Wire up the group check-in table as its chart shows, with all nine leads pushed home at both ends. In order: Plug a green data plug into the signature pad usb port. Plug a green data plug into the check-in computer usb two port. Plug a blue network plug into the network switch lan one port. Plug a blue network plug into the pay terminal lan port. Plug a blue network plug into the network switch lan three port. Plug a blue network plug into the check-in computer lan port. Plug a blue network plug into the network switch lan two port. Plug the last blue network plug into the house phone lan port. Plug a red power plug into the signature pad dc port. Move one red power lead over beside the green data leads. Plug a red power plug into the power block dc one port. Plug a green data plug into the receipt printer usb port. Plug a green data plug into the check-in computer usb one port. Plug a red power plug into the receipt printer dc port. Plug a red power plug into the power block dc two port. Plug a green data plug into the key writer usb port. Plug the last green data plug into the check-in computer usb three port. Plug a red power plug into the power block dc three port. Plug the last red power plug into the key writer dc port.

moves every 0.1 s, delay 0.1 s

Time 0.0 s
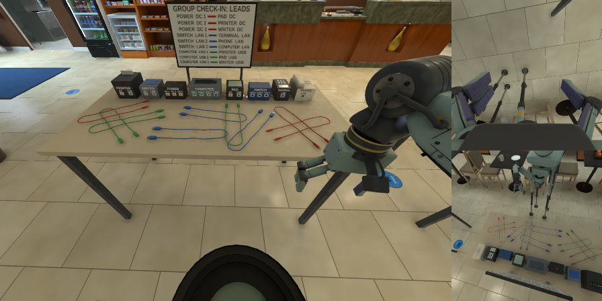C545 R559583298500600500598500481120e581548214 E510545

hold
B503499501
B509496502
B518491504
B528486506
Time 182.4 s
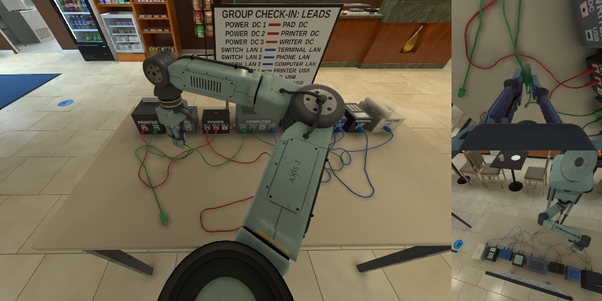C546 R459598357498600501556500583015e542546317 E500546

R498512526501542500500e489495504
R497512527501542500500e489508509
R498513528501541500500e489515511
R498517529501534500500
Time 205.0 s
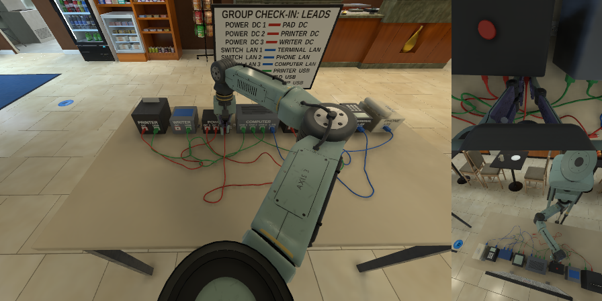C546 R499611388500600500600500503010e551555315 E500546

R500500504
R500500502
R500500501
hold
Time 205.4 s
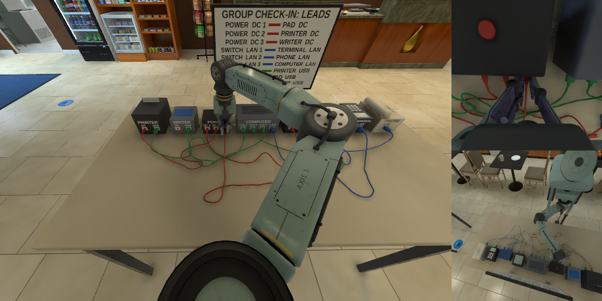C546 R499611388500600501600500502010e551555314 E500546

hold
R500500500500500500500
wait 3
R500500500500500500521
hold
hold
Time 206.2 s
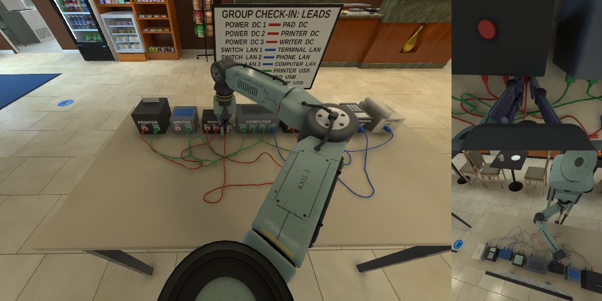C546 R499611388500600502600500502013e552555314 E500546

hold
hold
hold
R500498498
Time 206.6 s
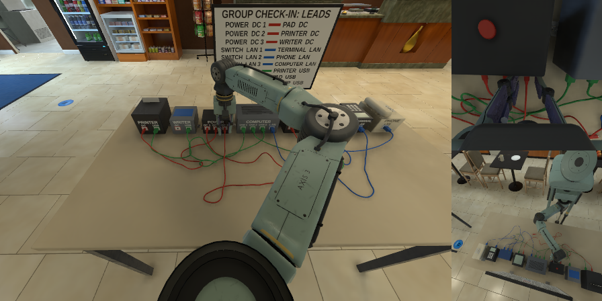C546 R499611388500600502600500502031e552555314 E500546

R500488489
R503480478498502500500
R514484465498508500500e522487476
R526493457499516500500e533488464
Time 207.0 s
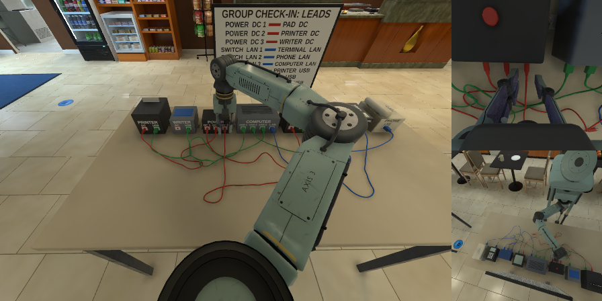C546 R500605381500600501600500500031e557551308 E500546

R537499456500524501500e537490456
R544501460499530501500e534492453
R546503463499531501500e530494452
R547502462499532500500
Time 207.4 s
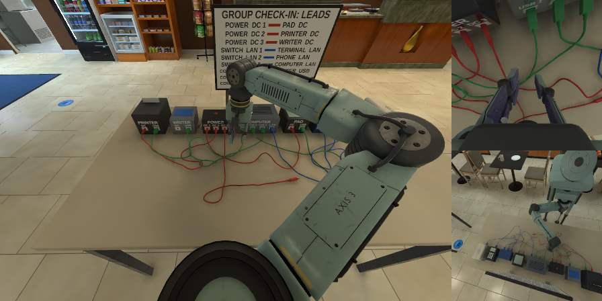C546 R516605362500600501593500463031e572547287 E500546

R546501462499532500500e526508452
R547502462499532500500e524512450
R547503463499532500500e518505448
R547502463499531500500e512499447
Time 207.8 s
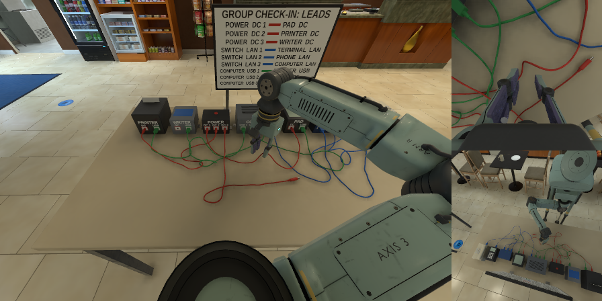C546 R534605348500600501570501428031e580549270 E500546

R542502466499528500500e507497451
R537502470499525500500e503496457
R529502476499520500500
R519501484499513500500
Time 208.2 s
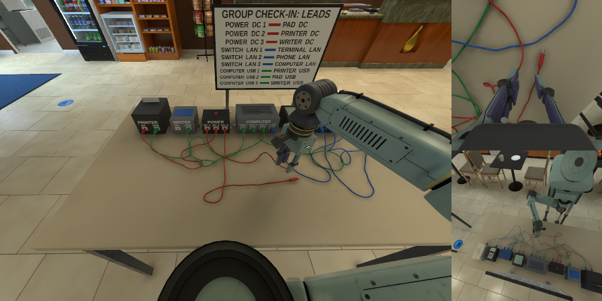C546 R554606331500600501529501404031e584549244 E500546

R510501493499506500500
R503500499500502500500
hold
hold
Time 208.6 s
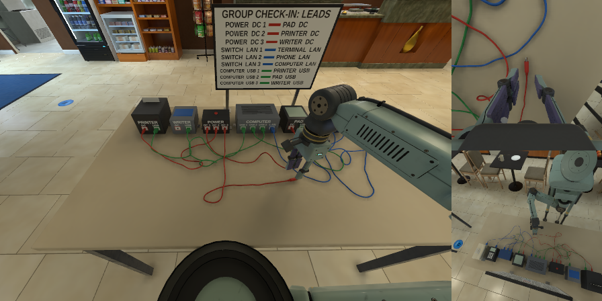C546 R558607328500600500520500402031e584549242 E500546

R499515499499499500500
R499528499499498500500
R500528500
R500521500e502507500
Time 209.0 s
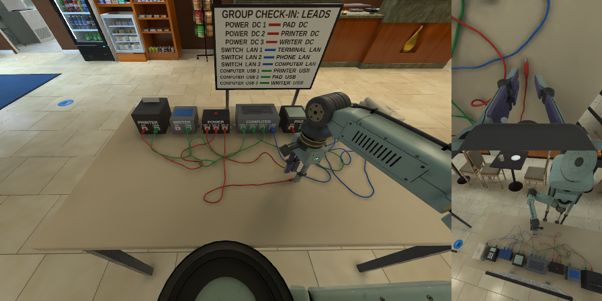C546 R557614328499600499522499402031e585553242 E500546

R500512500
hold
hold
R500500500501500500469
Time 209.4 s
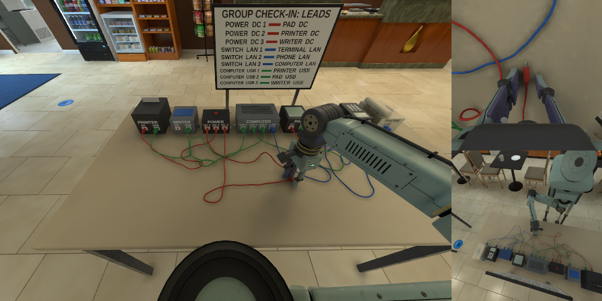C546 R557618328500600500522500402031e585554242 E500546

hold
hold
hold
hold
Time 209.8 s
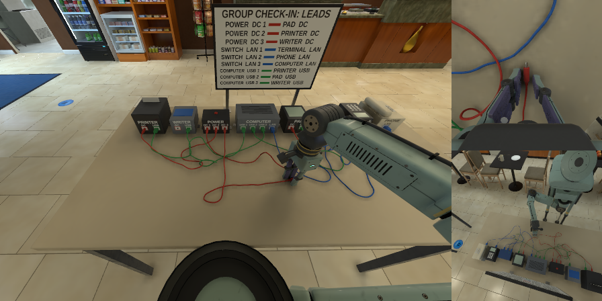C546 R557618328500600500522500402014e585554242 E500546

hold
hold
hold
hold
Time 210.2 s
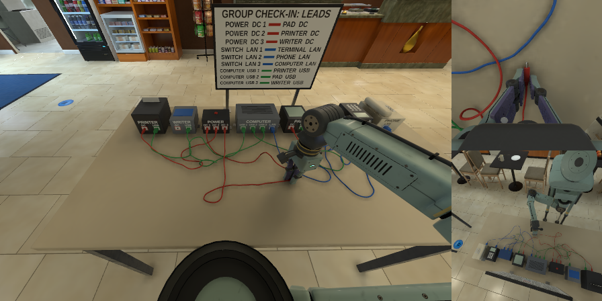C546 R557618328500600500522500402010e585554242 E500546

hold
hold
hold
R500483500500500498500
R499463500500499497500
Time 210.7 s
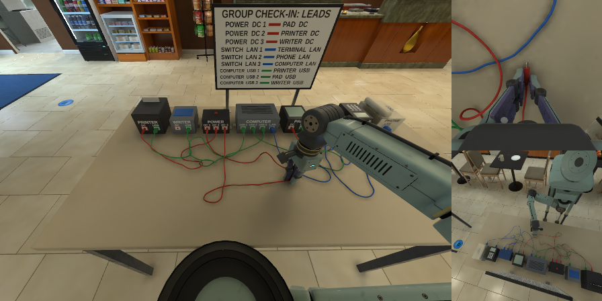C546 R557618328500600500522500402010e585554242 E500546

R497447501e492474501
R492439503500498500500e490471504
R481436506500493500500e491477515
R469443509499489500500e495490527
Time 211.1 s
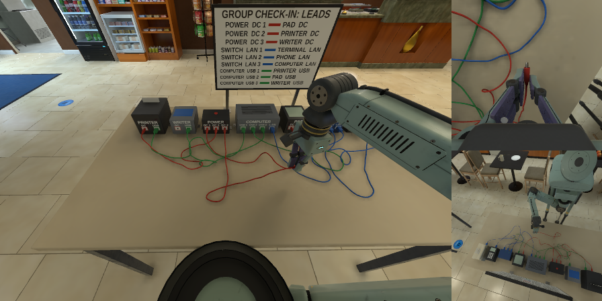C546 R555594329502600501525501403010e581542244 E500546

R457453514499485500500e495495541
R447464517499482500500e491492546
R439479519500479500500e488496552
R436493519500478500500
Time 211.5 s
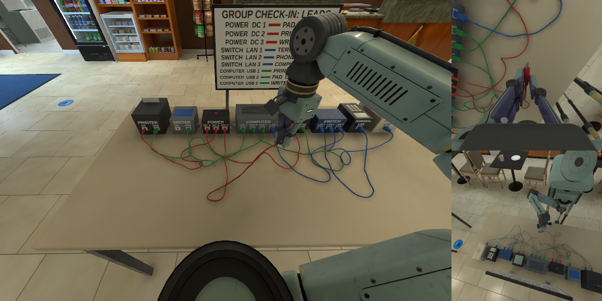C546 R535575335503600501547500412010e578539264 E500546

R433499521500477500500
R433500521500477501500
R435500520500477501500e470495550
R433501520500477501500e465495549
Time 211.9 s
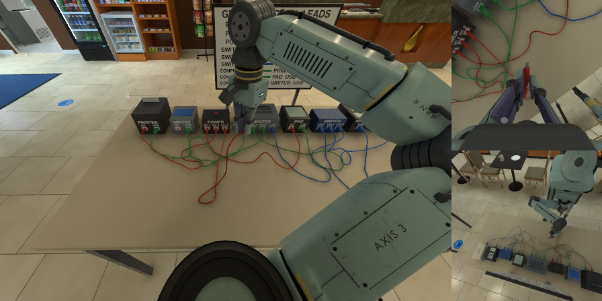C546 R510574343503600501572499430010e570538282 E500546

R435505520501478501500e462498547
R435511520501478501500e460503545
R440523519501479501500e462510541
R444534518501480501500e464517538
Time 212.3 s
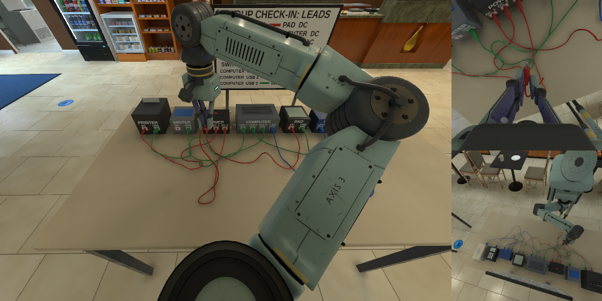C546 R481576352502600502591499458010e553537303 E500546

R447541517501482501500e465520534
R449545517501482501500e464523532
R454544520501484501500e465525528
R460543527501486501500e464525525
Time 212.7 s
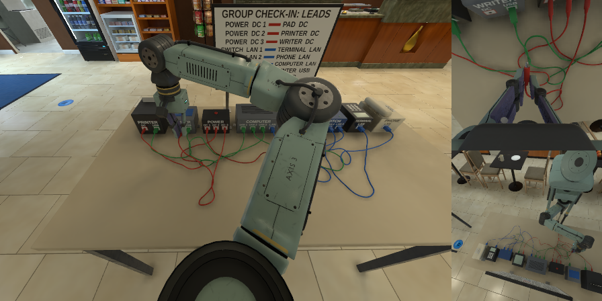C546 R457593360501600502599499486010e537545319 E500546

R473539536501491501500e469525520
R487532542501496501500e476521514
R497520538e483514509
R501509529501500500500e488507505
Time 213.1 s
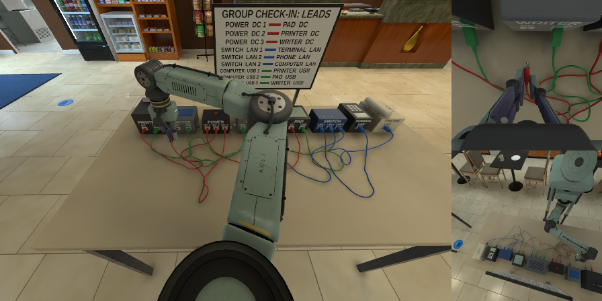C546 R445609375500600502600500501010e523555328 E500546

R502503516
hold
hold
hold
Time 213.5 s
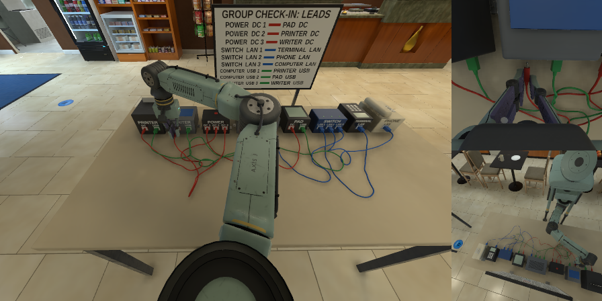C546 R445611382500600502600500501010e519557330 E500546

R500500501500500500500
hold
hold
hold
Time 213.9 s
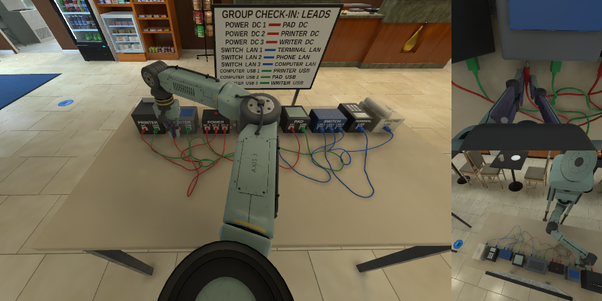C546 R445611383500600502600500501010e519557330 E500546

R500500501
R500500503500499500500
R500500504
R500500505
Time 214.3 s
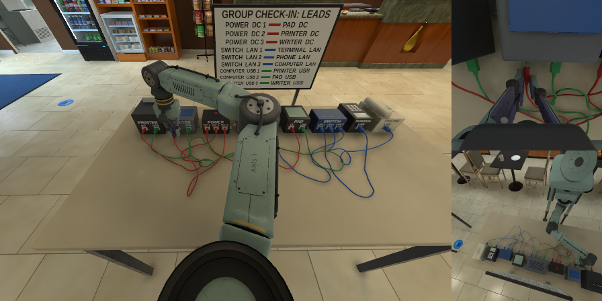C546 R445611383500600502600500502010e519557330 E500546

R500500505
R500500505
R500500505
R500500506
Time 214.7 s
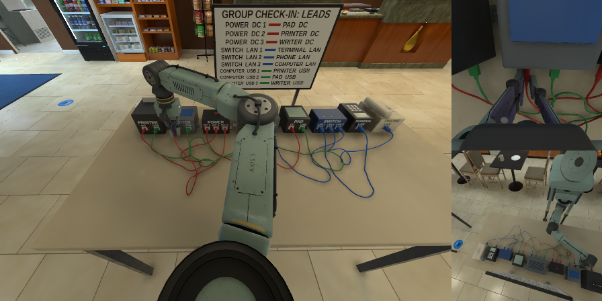C546 R445611385500600502600500502010e517558331 E500546

R499500507
R499500507
R499500508
R500500510
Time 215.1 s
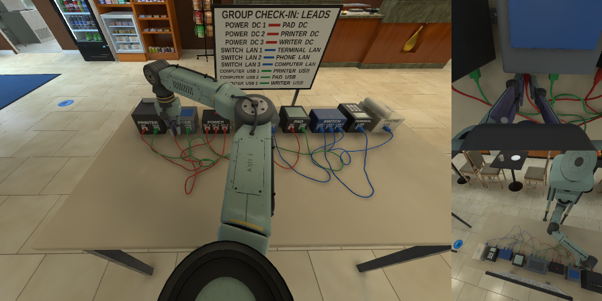C546 R445612387501600501600499502010e516558331 E500546

hold
R499500506
R499500504
R499500502
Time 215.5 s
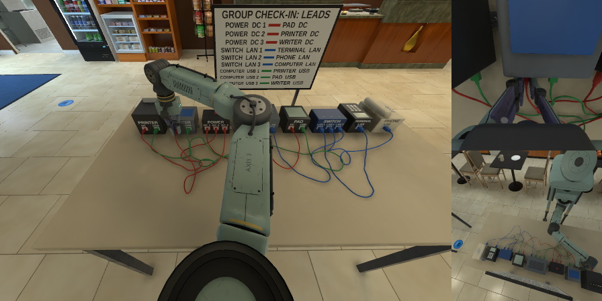C546 R445612388501600501600499502010e515558332 E500546

R500500501
R500500501
hold
hold
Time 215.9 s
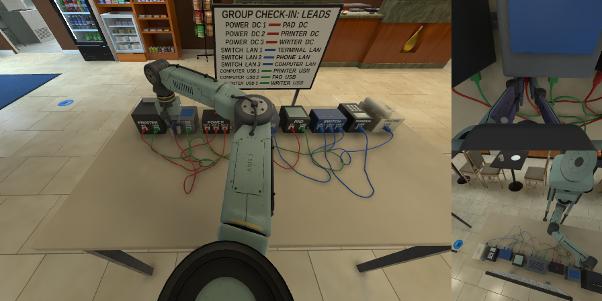C546 R445612388500600502600500502010e516558331 E500546

R499500501501500500521
hold
hold
R500500500
hold
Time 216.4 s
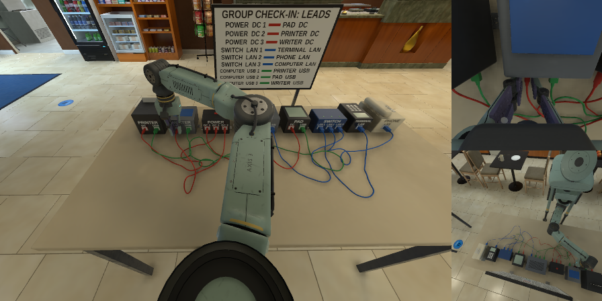C546 R445612388500600503600500502021e516558331 E500546

hold
R501494497499500500500
R502482489498500500500e504489496
R506472478498500500500e512483493
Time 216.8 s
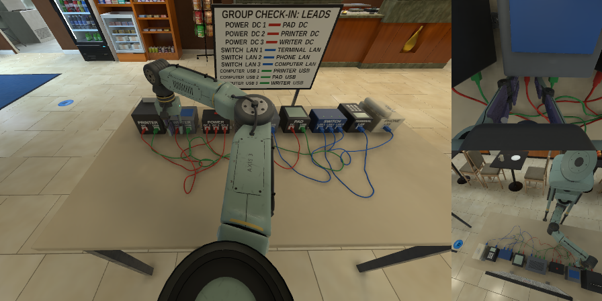C546 R445610387500600502600500502031e517556330 E500546

R512468465e524481489
R516468457e532480485
R518469454e532480483
R519469453498500500530e531482481
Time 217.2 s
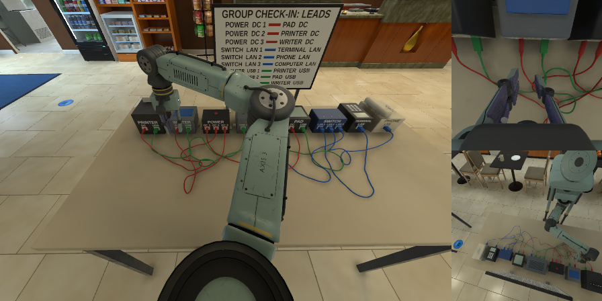C546 R449598374500600501600500502031e525550326 E500546

R518470454e527483481
R518471455e524484481
R516473458e521485481
R514477465
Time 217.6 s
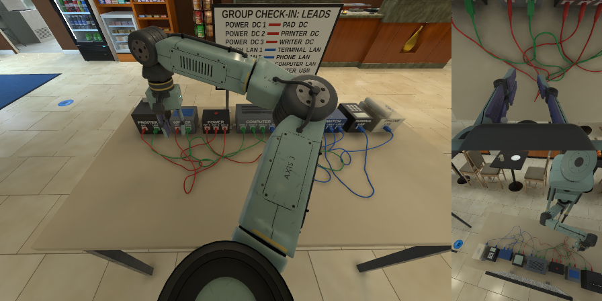C546 R457584353500600501600500502044e538542317 E500546

R510483474
R506489483
R503495492
hold
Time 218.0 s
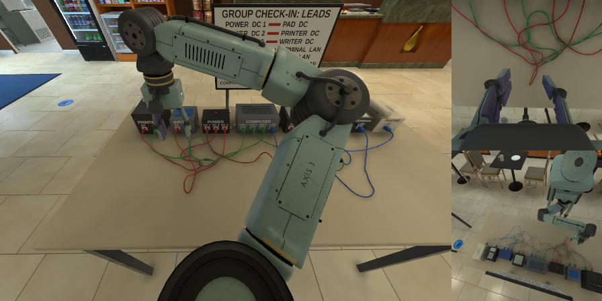C546 R462576341500600500600500502061e544537311 E500546

hold
hold
hold
hold
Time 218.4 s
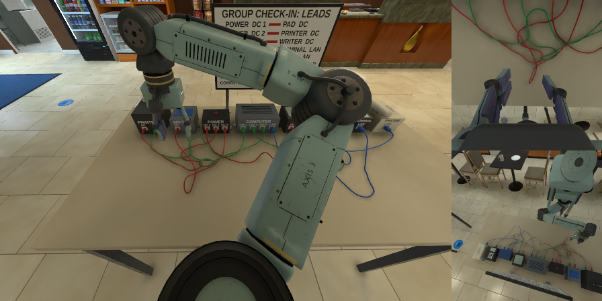C546 R462576341500600500600500502061e544538311 E500546

hold
hold
hold
hold
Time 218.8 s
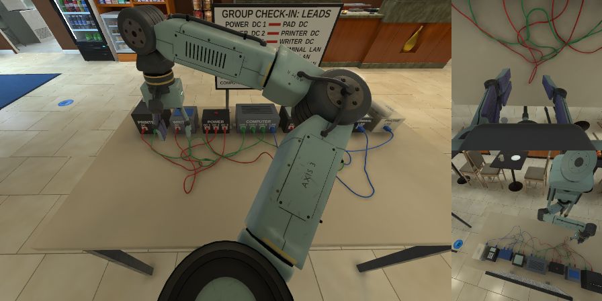C546 R462576341500600500600500502061e544538311 E500546

hold
hold
hold
hold
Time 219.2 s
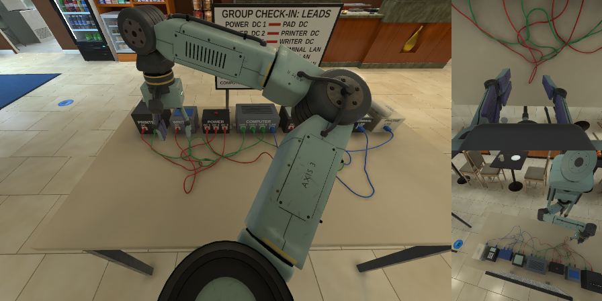C546 R462576341500600500600500502061e544538311 E500546

done
